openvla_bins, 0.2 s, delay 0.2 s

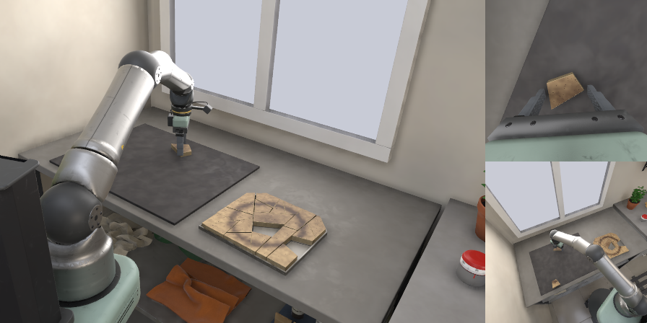R -210 -53 1481, -6 89 46, 2 46 -89, 83. Base. Camera 685, 6 -88 -46

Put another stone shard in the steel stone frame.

128 124 126 128 128 128 141 128 128 128
